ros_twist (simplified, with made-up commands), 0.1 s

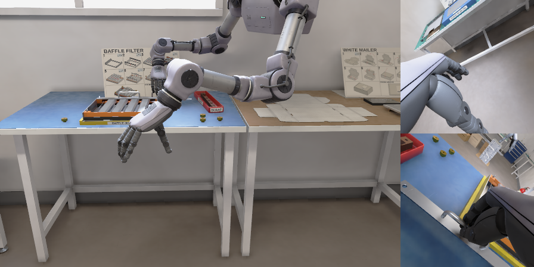R 379 -412 841, 1 0 -100, 17 99 0, 0, tips 15 44 123, 21 56 125, 5 52 125, -11 53 121, -29 53 109. L 594 425 885, 0 0 -100, -100 0 0, 96, tips 15 12 123, 26 -105 124, 5 -106 125, -16 -106 122, -40 -102 103. Base. Camera 704 1219 1225, -29 -89 -34, -95 31 1

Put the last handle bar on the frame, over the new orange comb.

right_twist: {linear: {x: 0.032, y: 0.049, z: 0.188}, angular: {x: 0.00, y: 0.00, z: 0.00}}
right_gripper: {position: 0.001}
right_thumb: {thumb_x: 0.000, thumb_y: 0.000, thumb_z: 0.000}
right_index: {index_x: 0.000, index_y: 0.000, index_z: 0.000}
right_middle: {middle_x: 0.000, middle_y: 0.000, middle_z: 0.000}
right_ring: {ring_x: 0.000, ring_y: 0.000, ring_z: 0.000}
right_little: {little_x: 0.000, little_y: 0.000, little_z: 0.000}
left_twist: {linear: {x: 0.000, y: 0.000, z: 0.000}, angular: {x: 0.00, y: 0.00, z: 0.00}}
left_gripper: {position: 0.096}
left_thumb: {thumb_x: 0.000, thumb_y: 0.000, thumb_z: 0.000}
left_index: {index_x: 0.000, index_y: 0.000, index_z: 0.000}
left_middle: {middle_x: 0.000, middle_y: 0.000, middle_z: 0.000}
left_ring: {ring_x: 0.000, ring_y: 0.000, ring_z: 0.000}
left_little: {little_x: 0.000, little_y: 0.000, little_z: 0.000}
cmd_vel: {linear: {x: 0.000, y: 0.000}, angular: {z: 0.00}}
